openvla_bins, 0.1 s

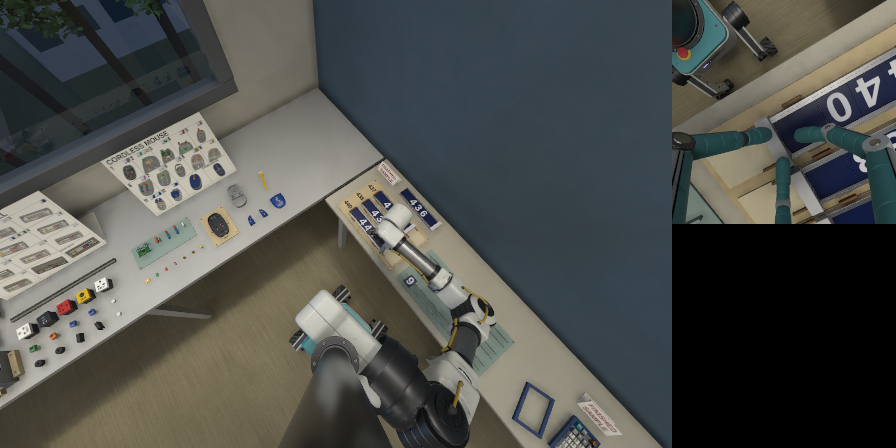R 208 86 1169, 1 37 93, 40 -85 33, 27, tips 0 -21 198, 16 10 199, -18 9 197. Base. Camera 1145, 0 -37 -93

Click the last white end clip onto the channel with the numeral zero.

128 128 128 128 128 128 0 128 134 125 121 124 124 135 124 125 128 128 128
